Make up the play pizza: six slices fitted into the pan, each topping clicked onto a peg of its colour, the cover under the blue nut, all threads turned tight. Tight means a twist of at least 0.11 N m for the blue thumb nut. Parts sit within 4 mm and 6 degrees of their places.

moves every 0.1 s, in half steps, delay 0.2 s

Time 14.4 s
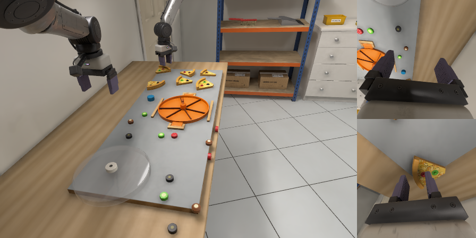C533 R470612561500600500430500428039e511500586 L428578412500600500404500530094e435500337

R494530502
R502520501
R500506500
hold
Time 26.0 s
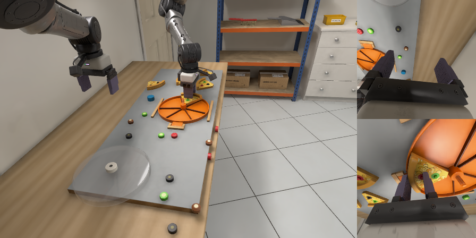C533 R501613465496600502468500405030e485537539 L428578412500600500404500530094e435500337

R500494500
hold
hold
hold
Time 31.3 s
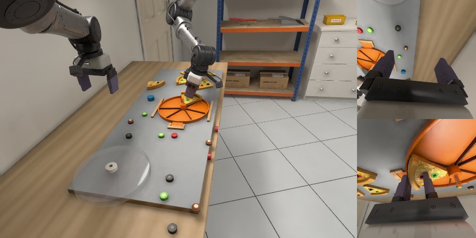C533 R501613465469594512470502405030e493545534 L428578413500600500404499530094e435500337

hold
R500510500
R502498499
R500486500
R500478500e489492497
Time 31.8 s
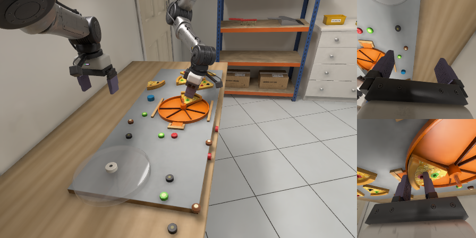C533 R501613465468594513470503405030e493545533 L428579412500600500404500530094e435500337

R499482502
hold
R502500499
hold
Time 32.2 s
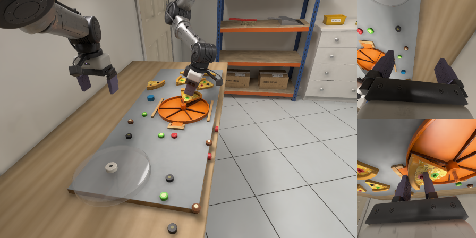C533 R501610465468594515469505405030e492544533 L428578412500600500404500530094e435500337

hold
hold
hold
R500486500500502500500
R499470498500508500500
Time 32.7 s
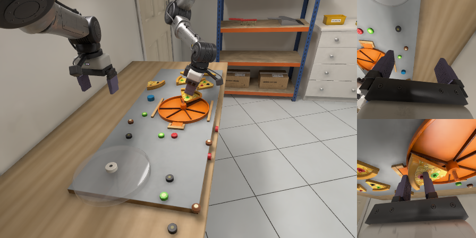C533 R501610465468594515469505405030e492544533 L428578412500600500404500530094e435500337

R495462491499532498500
R494462479499558498500
R493474469498572499500
R491488461498576499500
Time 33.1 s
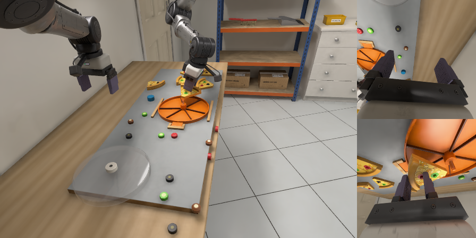C533 R500604464472594519454505411030e492545533 L428578412500600500404500530094e435500337

R489496461498578501500
R490500463498580501500
R492500465496580501500
R492500465496580501500
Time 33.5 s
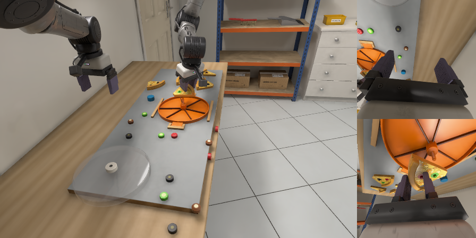C533 R498601455490595530410504457030e504555523 L428578412500600500404500530094e435500337

R492500465498578501500
R494502464499578502500
R494500462497578503500e536516457
R492500463497578503500e530512458
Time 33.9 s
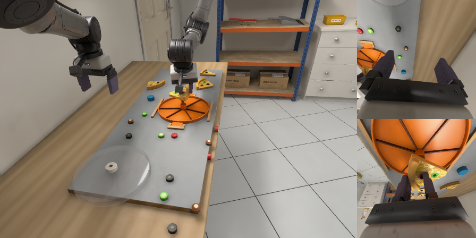C533 R496601447507595530401503515030e515560512 L428578412500600500404500530094e435500337

R490500463499580502500
R491500461499580502500
R491500461499578504500
R489500460499578504500
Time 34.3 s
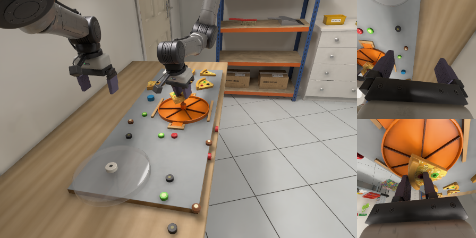C533 R494601439521596519427502568030e522563502 L428578412500600500404500530094e435500337

R488502456499580504500
R487508454501578504500
R488522458501574504500
R489534468501566504500
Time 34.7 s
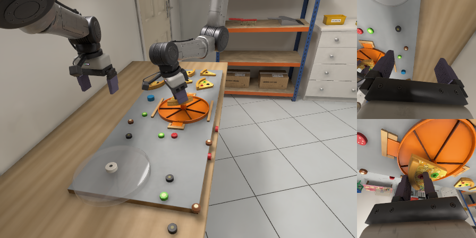C533 R492602430526596506477501597030e531563491 L428578412500600500404500530094e435500337

R495538483501542502500
R498534494500518500500
R498520501
hold
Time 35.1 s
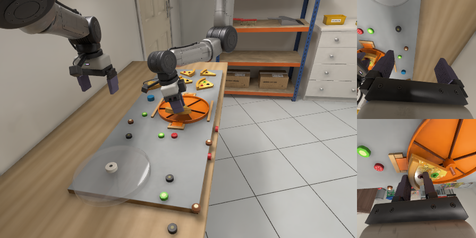C533 R490609425526597498510500599030e536563484 L428578412500600500404500530094e435500337

R500502500
hold
R500500500
hold
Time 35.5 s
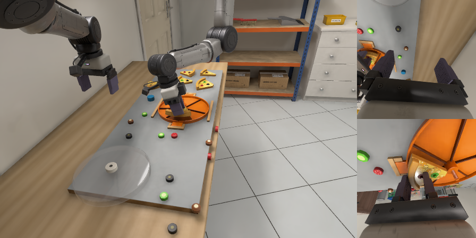C533 R490610426526597497511500599030e536563484 L428578412500600500404500530094e435500337

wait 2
R500512500
R500524500500502500500
R500530500
R500526500
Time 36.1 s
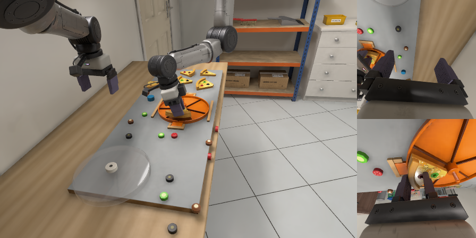C533 R490613426526597497511500599030e536563484 L428578412500600500404500530094e435500337

R500516500
R498506501499500502500
hold
hold
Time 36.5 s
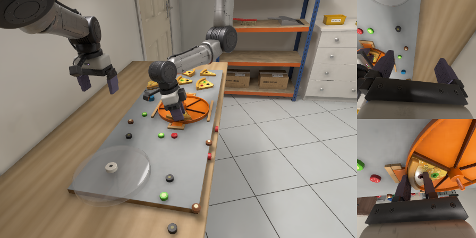C533 R490616426525597498512499599030e536562484 L428578412500600500404500530094e435500337

R500504500498500501510
R500504500498500501505
hold
hold
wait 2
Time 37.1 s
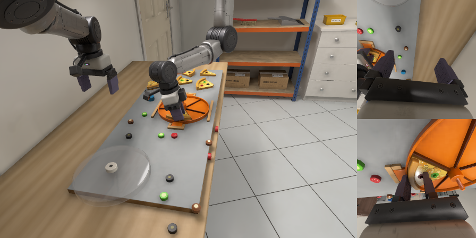C533 R490616426525597498512499599035e536563484 L428578412500600500404500530094e435500337

hold
hold
hold
R502488499e496500507
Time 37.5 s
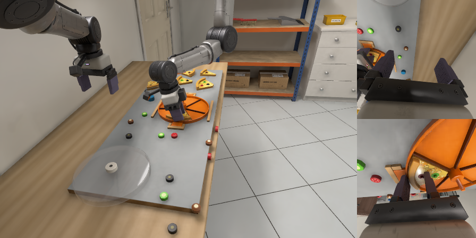C533 R490616426525597497512500599035e536563484 L428578412500600500404500530094e435500337

R501468502499498498500
R492440517500496500500
R485426535501492502500
R474450572500484506500
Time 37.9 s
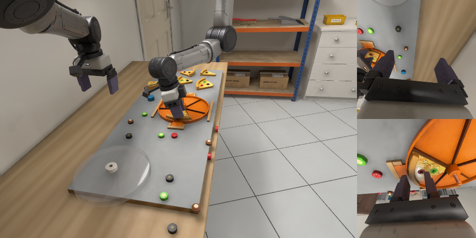C533 R490609427525597497510500599035e535563486 L428578412500600500404500530094e435500337

R463482604500474508486
R455500621501468510500
R453502621499464511500
R454502619499462511500
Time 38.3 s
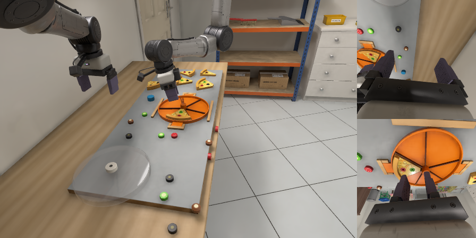C533 R484602443520598500497500600034e534564497 L428578412500600500404500530094e435500337

R455500621497460513500
R453500621496460514500
R454500619495460512500
R456500616496464509500
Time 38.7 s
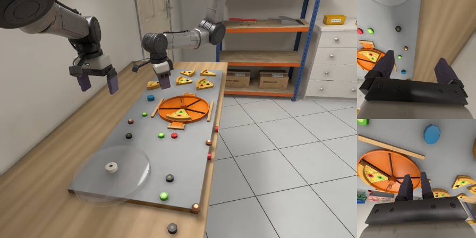C533 R473603472509600503465500594021e529560526 L428578412500600500404500530094e435500337

R455504614496466509500
R461518604496472507500
R467532584495478505500
R482538547497488503500
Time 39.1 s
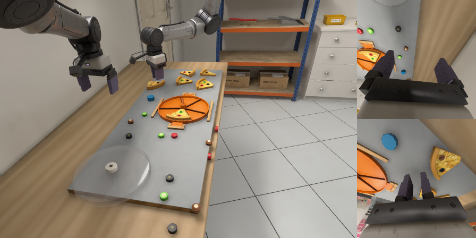C533 R464604497502600501442500582021e528552546 L428578412500600500404500530094e435500337

R494536516
R502522499
R501508498
hold
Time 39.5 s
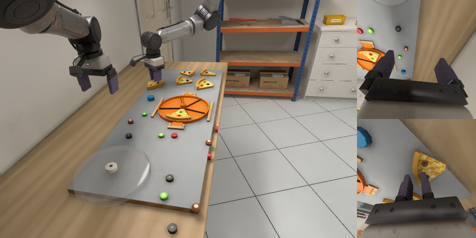C533 R462611503501600500438500578021e528551548 L428578412500600500404500530094e435500337

hold
hold
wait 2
R502512499
R504524499
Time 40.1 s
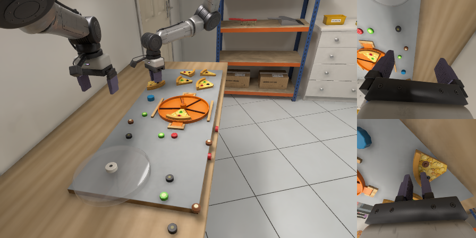C533 R462611503500600500438500579021e528551548 L428578412500600500404500530094e435500337

R504530499
R501528502
R501516502
R500506500
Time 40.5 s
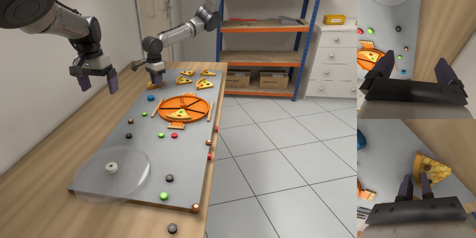C533 R462617503500600500438500579021e528552547 L428578412500600500404500530094e435500337

hold
R500500500500500500485
hold
hold
hold
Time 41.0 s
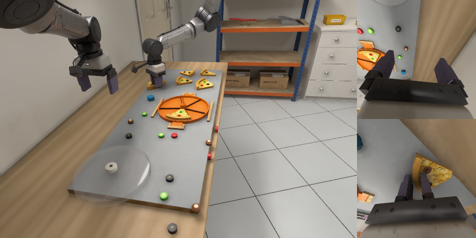C533 R462618503500600500438500579021e528552546 L428578412500600500404500530094e435500337

hold
hold
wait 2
R500482500
R501462498
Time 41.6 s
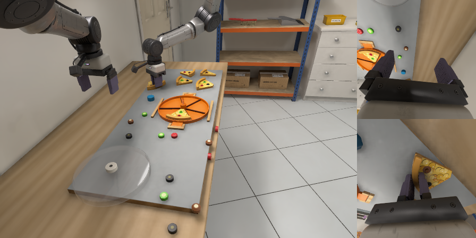C533 R462618503500600500438500579015e528552546 L428578412500600500404500530094e435500337

R516442483500494500500
R538434465500484500500
R565456436500472500500
R585484416500460500500
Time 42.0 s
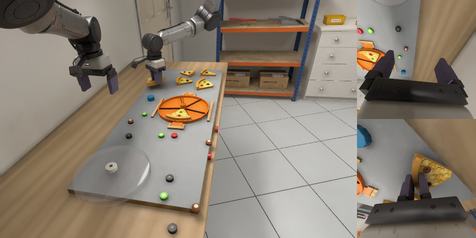C533 R465608500500600500436500577015e530551549 L428578412500600500404500530094e435500337

R594500405500450500500
R596502407500444500500e509514479
R595500407499442498500
R593500410499442498500
